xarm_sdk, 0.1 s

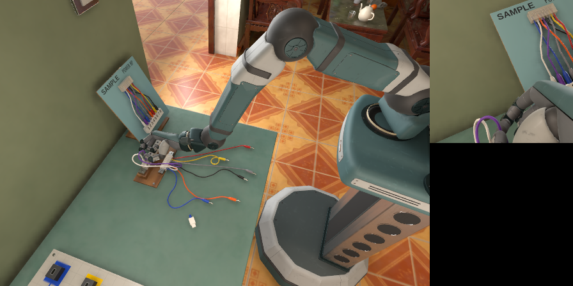R 684 305 65, 42 79 -44, 90 -43 8, 0, tips 19 39 104, 19 52 107, 7 44 64. Base. Camera 291 617 704, 26 -57 -78, -91 -42 1
arm.set_servo_cartesian([683.5, 304.6, 65.2, 170.2, -63.2, 73.0])
arm.set_gripper_position(0)
arm.move_thumb(19.0, 39.1, 104.3)
arm.move_index(19.4, 52.0, 106.6)
arm.move_middle(6.8, 44.5, 63.6)
base.move(0.0, 0.0, 0.0)

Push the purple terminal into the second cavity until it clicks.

arm.set_servo_cartesian([682.8, 304.9, 50.5, 171.2, -62.8, 72.1])
arm.move_thumb(21.5, 61.7, 88.4)
arm.move_index(24.3, 30.3, 89.6)
arm.move_middle(6.8, 44.9, 62.9)
